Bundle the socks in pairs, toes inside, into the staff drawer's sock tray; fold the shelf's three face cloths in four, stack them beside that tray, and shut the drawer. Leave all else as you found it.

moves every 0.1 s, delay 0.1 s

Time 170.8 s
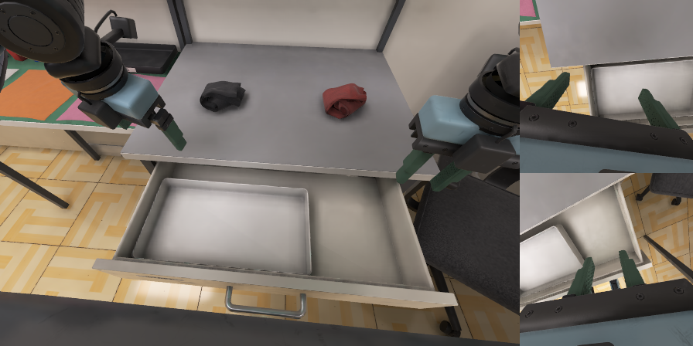C555 R562574292500600500597500474040e629524254 L452573320503597524593507463110e380526276 E505555

L497499503501499500500e499500499
L500500500e501502501
hold
R500500501500500500507 L501500501
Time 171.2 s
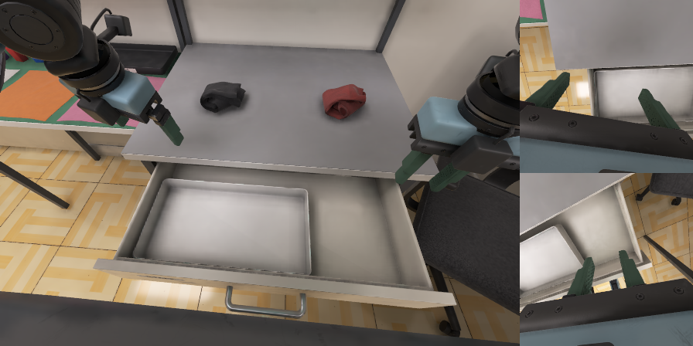C555 R562574292500600500597500474040e629524254 L450573322502597525594507465110e379526275 E505555

R498499509501501500500 L503500507
R495500518502502499518 L506501515499499499500
R493500528503503498500 L508501523
R492500536505504498516 L510501528499499499500
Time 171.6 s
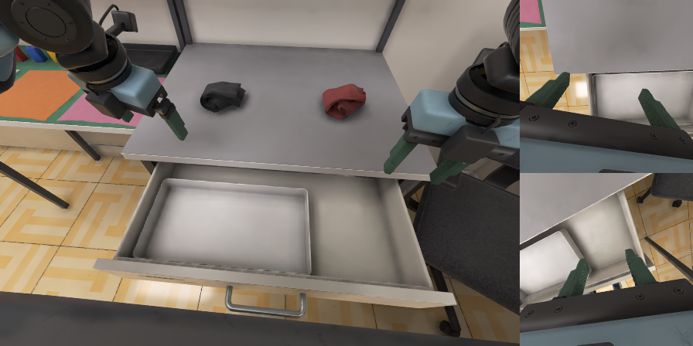C555 R560574298501600502596500472059e628524257 L452573326503597525594506466110e381526277 E505555

R491500541506504498500 L512501532499498499500
R491500545506505498517e479495521 L514502535498498499500e524498516
R492500547506505498500e477496521 L514502535498498498500
R494499547506505498517e478498519 L513502534499498498500
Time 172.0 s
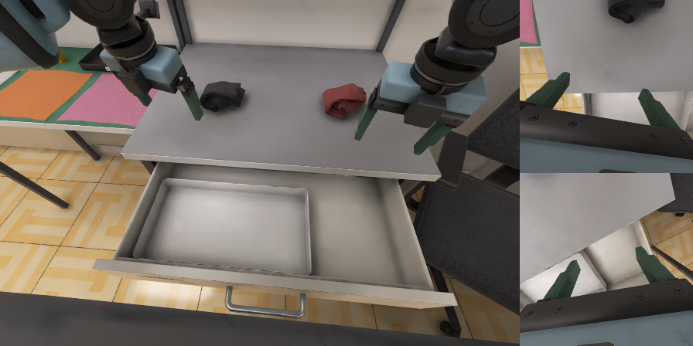C555 R557574316504599509594499465090e619523265 L457574340504597522595503468110e390526284 E505555

R495500546507505498500e477497518 L513503533499498498500
R497501546506505498506 L512504532
R498500547505503498500 L512503532500499499500
R499502546503502499500 L512504531
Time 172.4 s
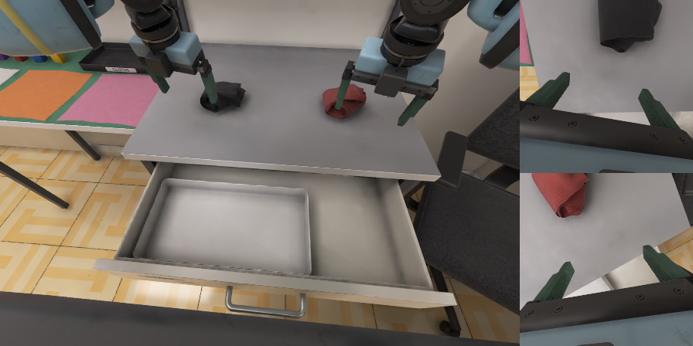C555 R555574336508598516591499459110e609522274 L463575354506598520596501470110e401527291 E505555

R500505546 L512506530500499500500
R502508545 L511507529
R503510542e470508515 L510508526
R503510537e470507513 L509508522
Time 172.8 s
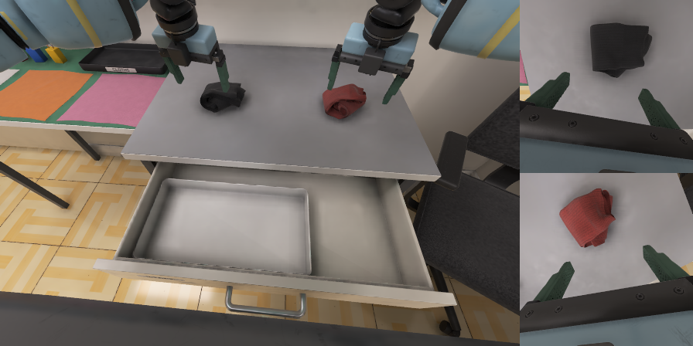C555 R555577355509598518591500458110e597526281 L467578367506598520596500471110e414529296 E505555

R503508529 L507506518
R503507521 L505505513
R502503512 L503503507
R500501504
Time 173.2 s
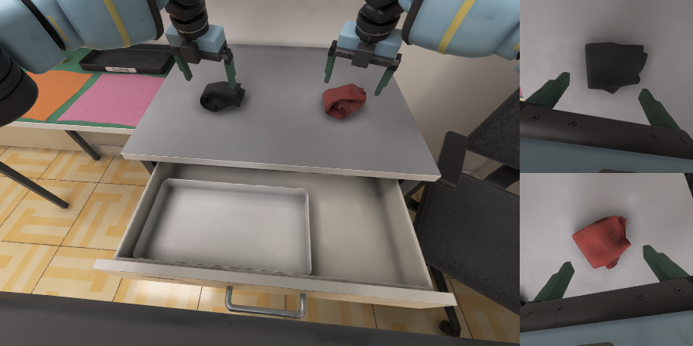C555 R556580366509598518591500458110e585529286 L470580374506598520596500471110e423532299 E505555

R500500501
hold
hold
R500503503500498500500 L502503503499499500500
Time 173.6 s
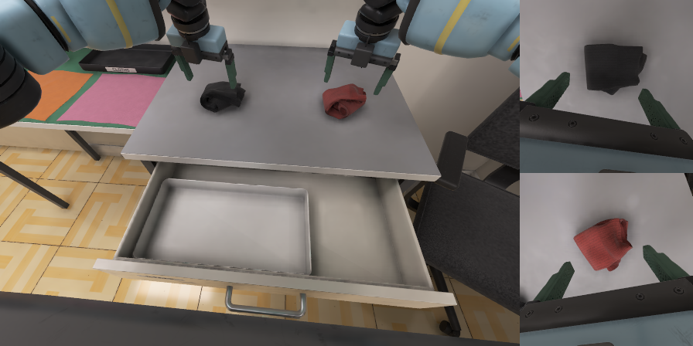C555 R556580367509598518591500458110e584529287 L470580374506598520596500471110e424532299 E505555

R500507505499495500500 L505507505498498500500
R500512508498493501500 L508511506498497500500
R500515509498492501500 L507514507498497501500
R500518507 L505518506498498501500
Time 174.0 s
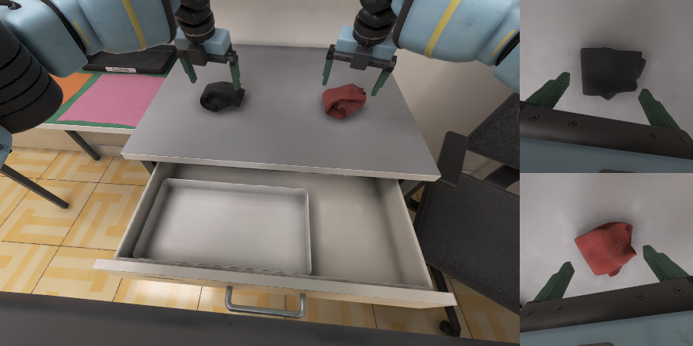C555 R556584369506598517594500465110e581531288 L473584376505598518597500475110e429533300 E505555

R501520506 L503519505
R501521505 L501519504
R500520503 L500518503
R500517502 L500515501
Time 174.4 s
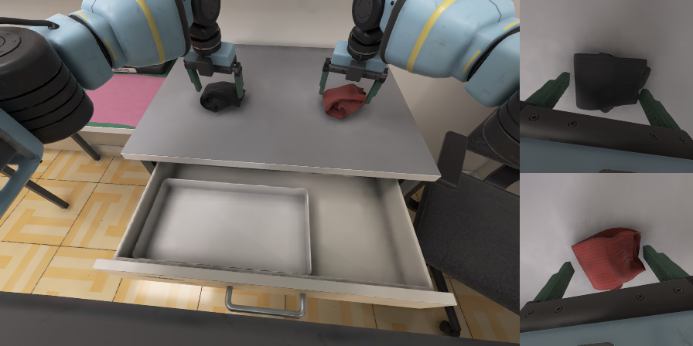C555 R556592372506598517595500468110e577537289 L474592378504599516597500476110e436538300 E505555

R501512501 L500511500
R501507500 L500505500
hold
hold
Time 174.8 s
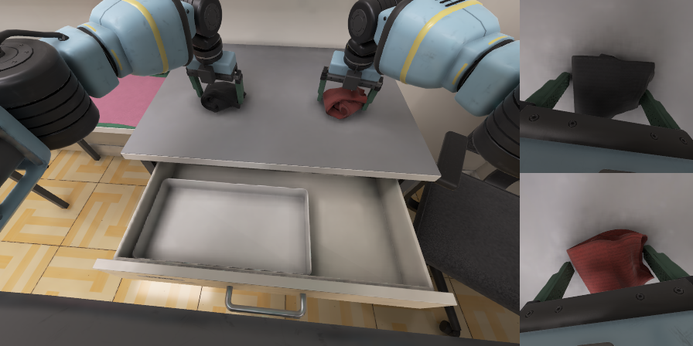C555 R556597372506598517595500468110e577540289 L474595378504599517597500476110e436541301 E505555

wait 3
R499499500500499501488 L500501500500500500488
R498499500500499501475 L499501500500500499475
L498501500
R498500501500500500490 L498500500500500500490
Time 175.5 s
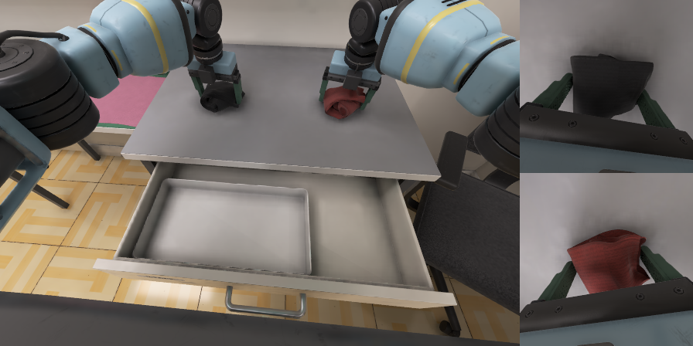C555 R556597372505598517595501468093e577540289 L473596378505598517597500476092e436541301 E505555

R498500501500500500490 L499500500500500500490
R498500500500500500490 L499500500500500500490
R499500500500500500490 L498500500500500500490
R499500500500500500490 L498500500500500500490
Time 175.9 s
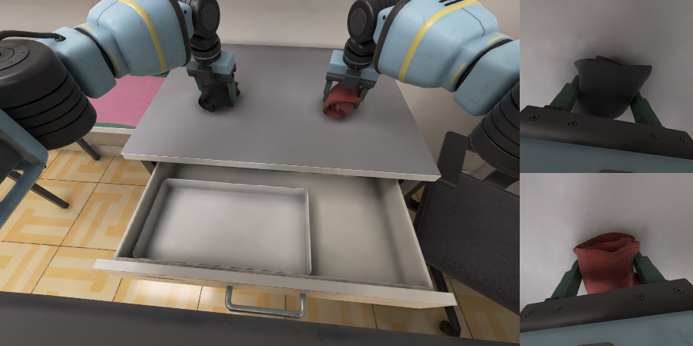C555 R555597372505598517595501468073e576540289 L473596378505598517597499476072e435541301 E505555

R498500500500500500490 L498500501500500500490
R498500500500500500490 L498500501500500500490
R498501500500500500490 L499501500500500500490
R499501500500500500490 L498501500500500500490
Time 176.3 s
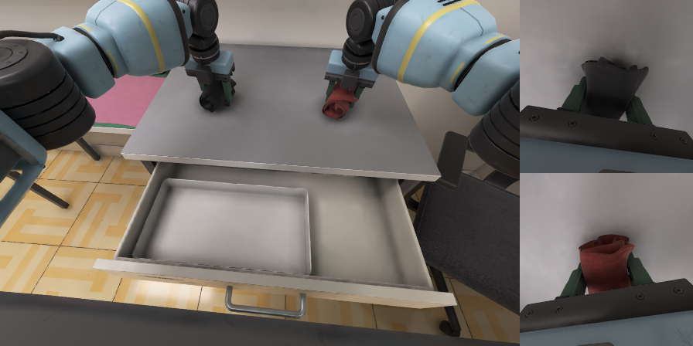C555 R554597372505598517595501468054e576540289 L472596379505598517597499476053e435541301 E505555

R499500500499500500490 L499500500500500500490
hold
R499501500500500500497 L500500500500500500496
hold
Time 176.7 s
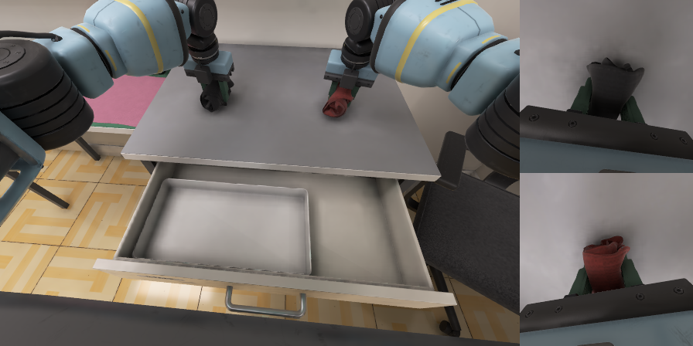C555 R554596372505599516595500468037e574540289 L472596379505598517597499476038e434541300 E505555

hold
hold
hold
L500501500500500500496
L500501500500500500509
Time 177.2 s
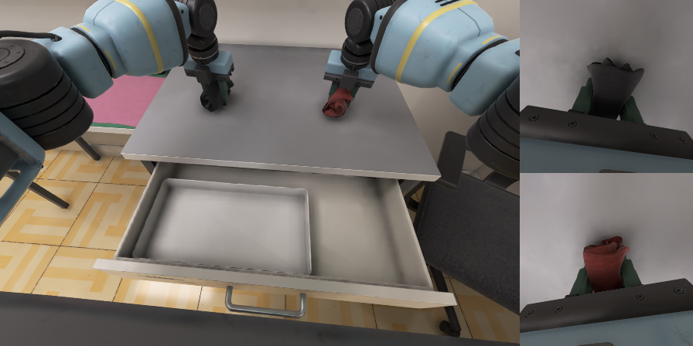C555 R554597372505598517595501468035e575540289 L472596379505598517597499476036e434541301 E505555

hold
hold
hold
R499493497 L500493497e495492500
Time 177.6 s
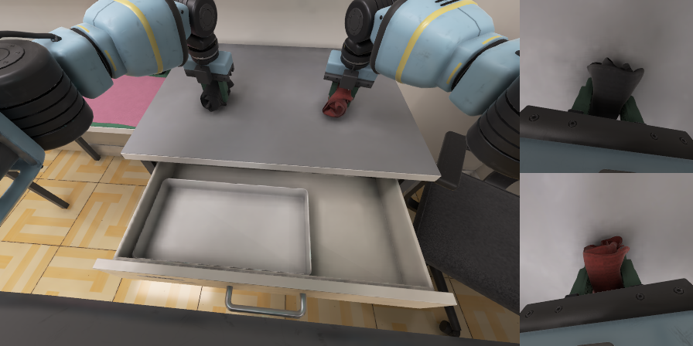C555 R554597372505598517595501468035e575540289 L472596379505598517597499476036e434541301 E505555

R497485493 L499485493
R496476488e517482496 L497476489500500501500
R494473484e518479496 L496473485
R491477480499500500500 L494476481
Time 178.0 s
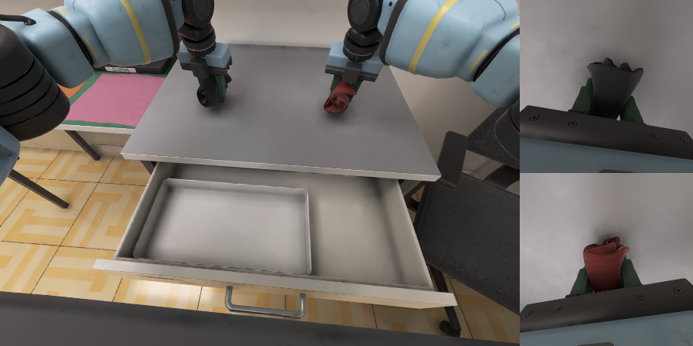C555 R553589368505598517595500468035e579536288 L471588375504598517597500476036e429537300 E505555

R489485477 L492483478499499500500
R486491474497498502500 L490490476498498501500
R484496470496496503500 L489493474497497501500
R482498467496496504500 L487496471496497501500e474494492
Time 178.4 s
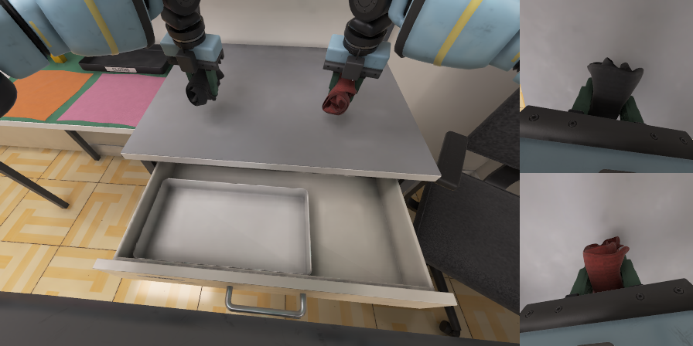C555 R548583358503599514595501470035e588530286 L467582365503599516597501478036e418532298 E505555

R481498465496496504500 L486497469496497500500e472493490
R479499464495496503500 L484498468496497500500
R478499464495495503500e509498496 L483498468497498501500
R477500464495495504500e508497496 L484498468497498501500
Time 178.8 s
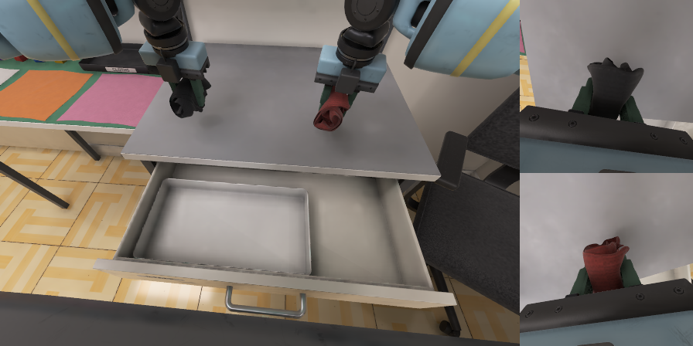C555 R539583343498600508597504476035e594530283 L461581352502599511598500482036e405529293 E505555

R478499464496496504500 L485498468496497501500
R478499466496496504500 L486498469496497501500
R478502467496496504500 L488501470496498501500
R477504468498497504500 L489501470497498500500
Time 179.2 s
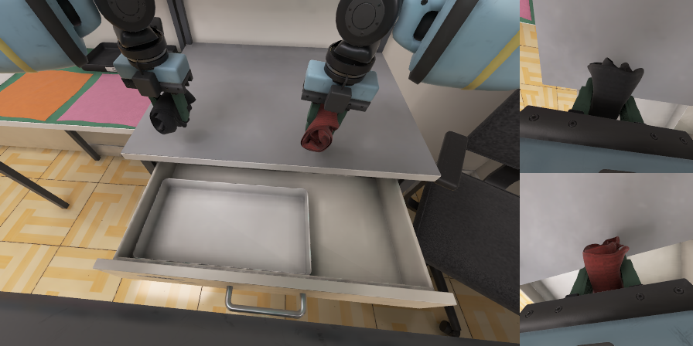C555 R530583327492600502598508482035e598529282 L455580338500600507599501486036e395529288 E505555

R476506468500497505500e503503499 L490502469498498500500
R476511469500497505500e503503499 L490504469498498500500
R476515469500497505500 L491506469e482499486
R476520470500498505500 L491508470498499500500
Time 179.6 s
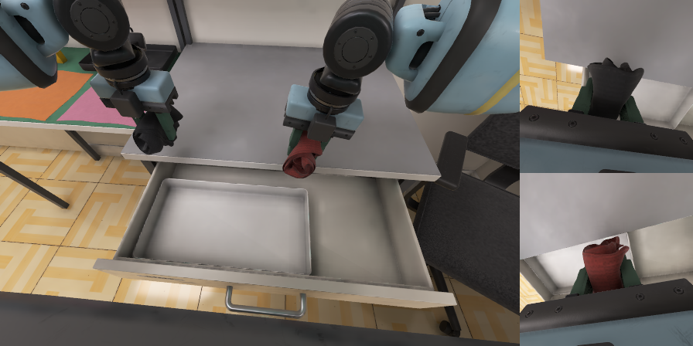C555 R520586314485599502598515486035e599531281 L450582325500600504599500489036e386530282 E505555

R476522472501498505500 L492507471498498500500
R478524476501497505500 L494508474498498500500
R481525480501497505500 L495508477498499500500
R485526485500498504500 L496508480498499500500
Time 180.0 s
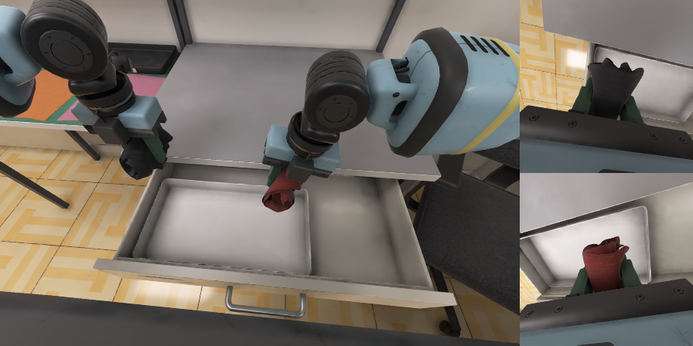C555 R510596302478598502597522490035e598536283 L447585313500600502600500491036e380531277 E505555

R489527489500499503500 L497507482
R491531492 L498508484
R492534494e494518502 L499508486
R494535495e492517502 L499507489
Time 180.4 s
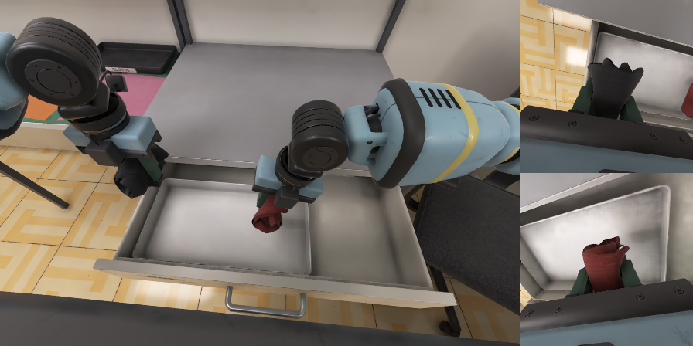C555 R505609297475597502596526491035e596545283 L446589306500600501600500491036e376533274 E505555

R496533497e494517501 L499506491
R498528498e496515500 L500505494
R499521499 L500504496
R499511500
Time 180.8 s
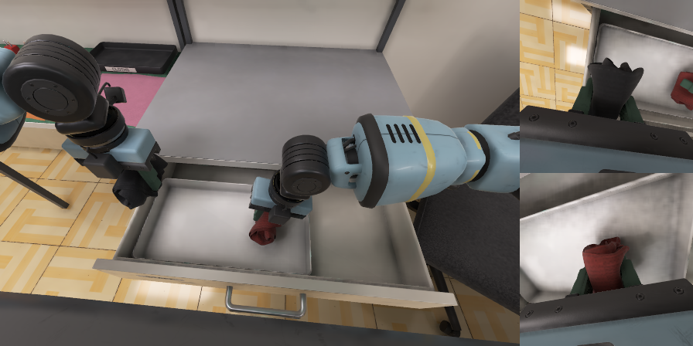C555 R503621296474597502596526491035e593552284 L446591302500600500600500491036e375534272 E505555

hold
R500500500
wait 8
R500501500
R500503500
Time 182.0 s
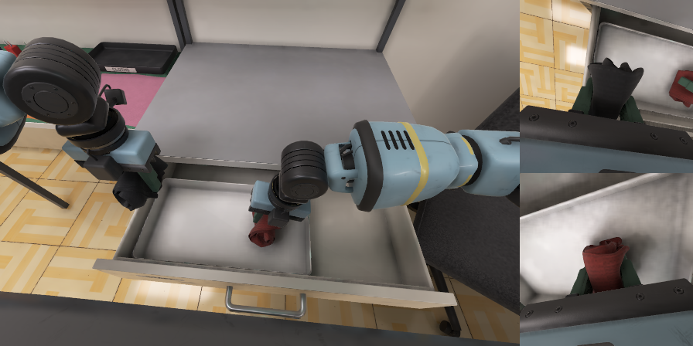C555 R503623296474597502596526491035e592553284 L446591302500600500600500491036e375534272 E505555

R500505500
R500506500500499500500
R500506500
R500499500500500500500
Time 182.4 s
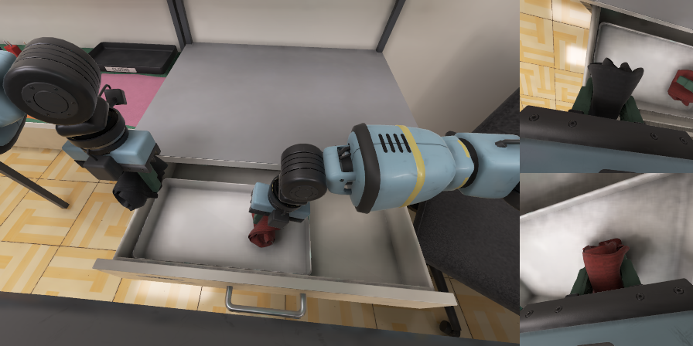C555 R503625296474597502596526492035e592554284 L446591302500600500600500491036e375534272 E505555

hold
hold
hold
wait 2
R500499500501500500513
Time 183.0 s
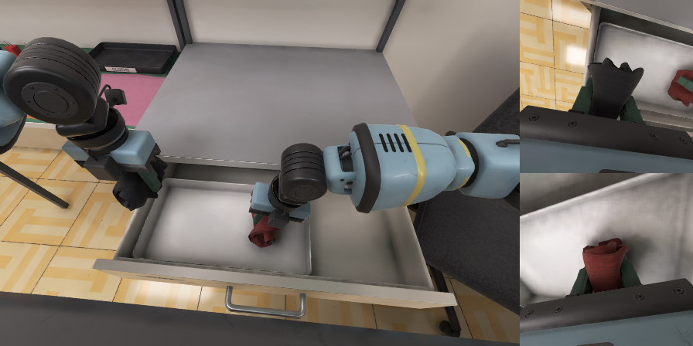C555 R503625296474597502596526492035e592554284 L446591302500600500600500491036e375534272 E505555

R500498500501500500525
R500498500
R500498500500500500517
R500497500
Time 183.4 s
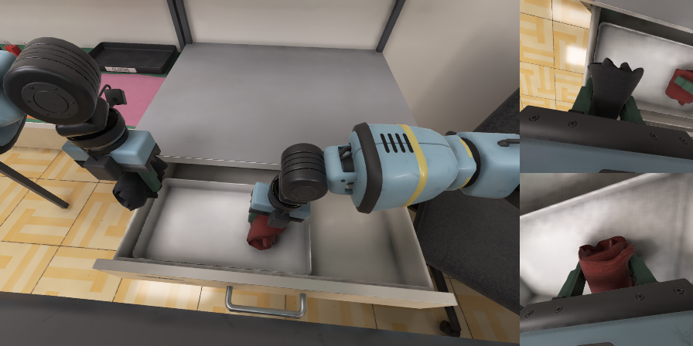C555 R503624296474597503596526492066e592554284 L446591302500600500600500491036e375534272 E505555

R500497500500500500513
R500497500
hold
hold
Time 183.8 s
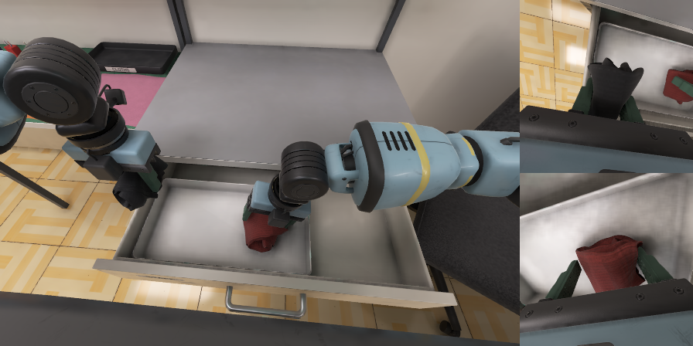C555 R503623296474597503596526492085e593553284 L446591302500600500600500491036e375534272 E505555

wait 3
R502492500
R504484500
R506477500
R507473499
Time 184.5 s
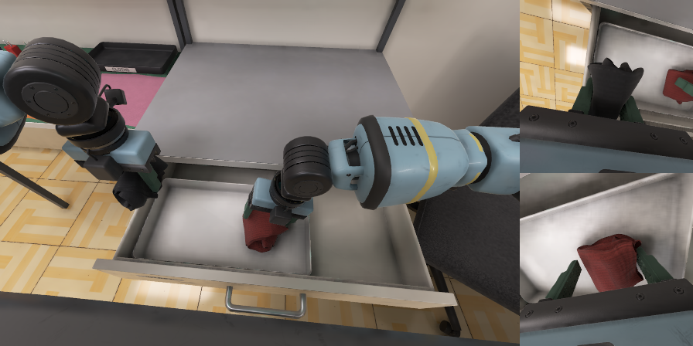C555 R504619296474597503596526492085e594551284 L446591302500600500600500491036e375534272 E505555

R508469500e509480498
R508470499e510481497
R507474499499500500500e508485497
R505482499e507490497
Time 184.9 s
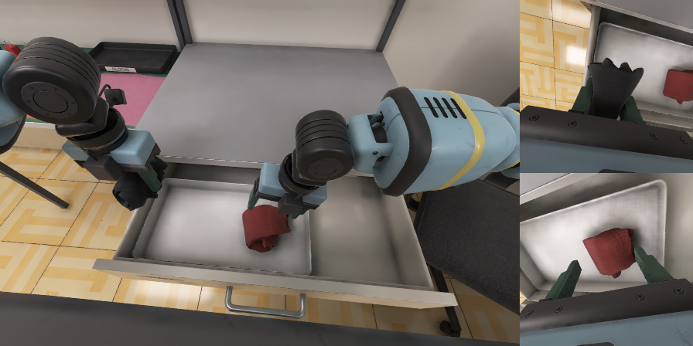C555 R508607296474597503596526492085e598544282 L446591302500600500600500491036e375534272 E505555

R502490500e503494499
hold
hold
hold
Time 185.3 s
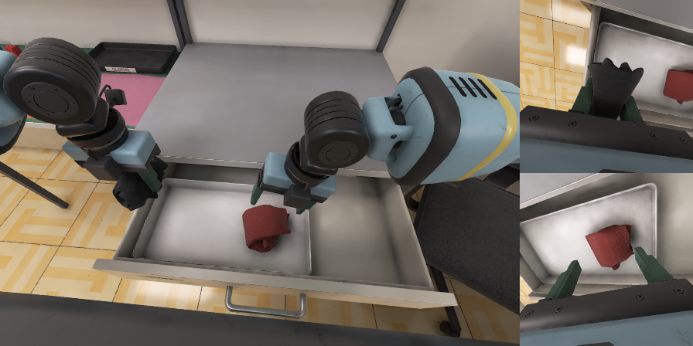C555 R509602295474597502596526492085e599541282 L446591302500600500600500491036e375534272 E505555

hold
hold
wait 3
R507495499500500499500 L504503499500500501500
R516490498500500497500 L509508499500500503500
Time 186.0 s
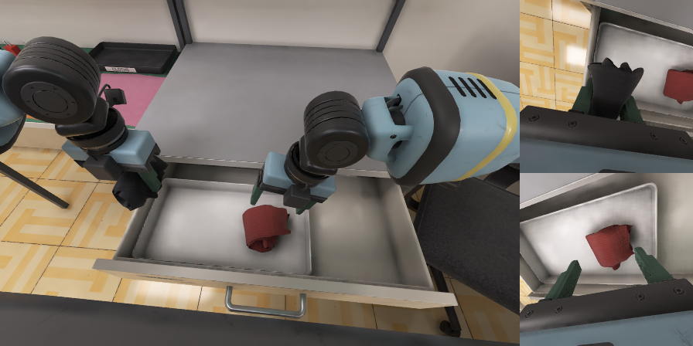C555 R509602295475597502596526492085e599541282 L446591302500600500600500492036e375534272 E505555

R524485498500500495500 L514512498500500504500
R530482498499500494500 L516516498501500505500
R535480498499499493500 L517520497501500506500
R539479499499499492495e521481485 L517522497501500506500
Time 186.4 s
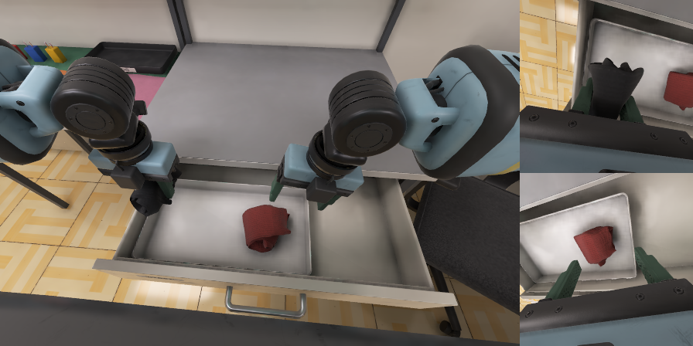C555 R520595295482598502598518492085e605537279 L452597301493600501599507492036e381535278 E505555

R542481500499500492500e521481483 L515524498500500506500
R542483501499500493491 L513525498500500505500
R542484502499500494500 L511527498501500504500
R542486503499500495493 L510527498501500504500e517511511
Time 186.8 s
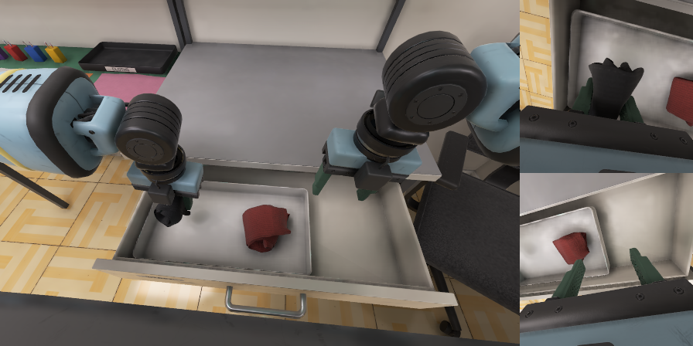C555 R538587295492600501599508492071e615530271 L458608300485599501599515492036e391539286 E505555

R540488504500500496500 L508527498500500503500e518509510
R537490504500500496496 L507525499500500502500e514511507
R529493504499500497500 L504521499500500502500
R521495503499500497500 L502515499
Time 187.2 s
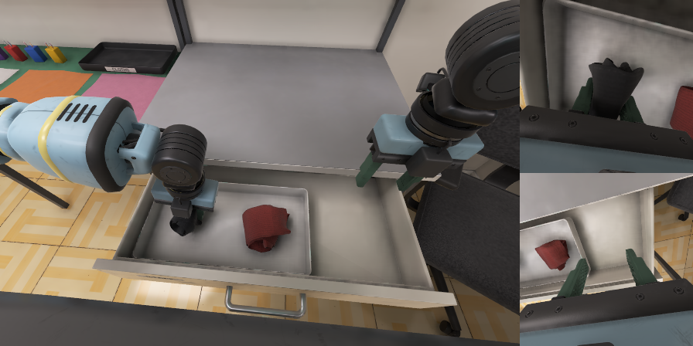C555 R554582297498600500600502492060e624529262 L462619300480598501598520492036e398545291 E505555

R512498502 L501508499501500501500
hold
R500500500 L500500500
hold
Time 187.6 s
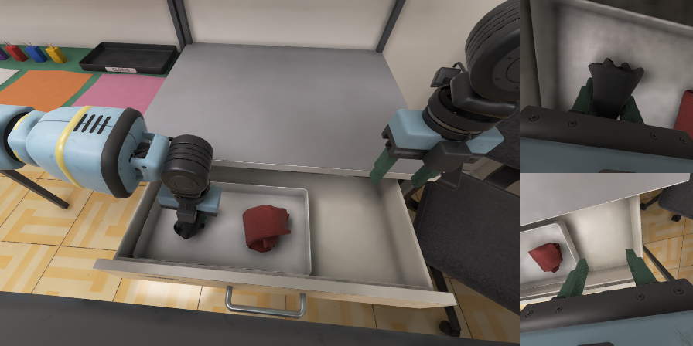C555 R559581298500600500600500492060e626528259 L462622299479598502597521492036e400547291 E505555

L500501500
L500503500
L500505500
L500505500499500500500
L500506500
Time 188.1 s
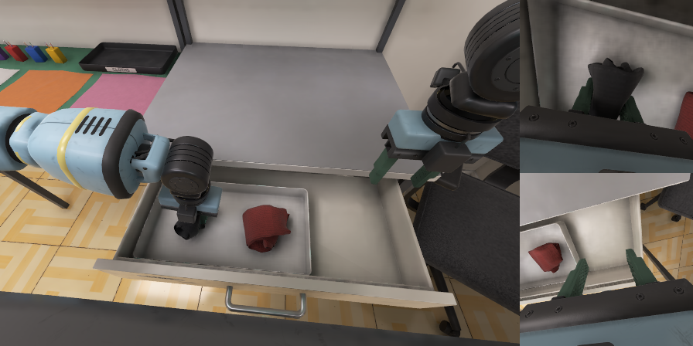C555 R559581298500600500600500492060e626528260 L462624299479598502597521492036e400548291 E505555

L500506500
L500506500
L500500500
L500498500
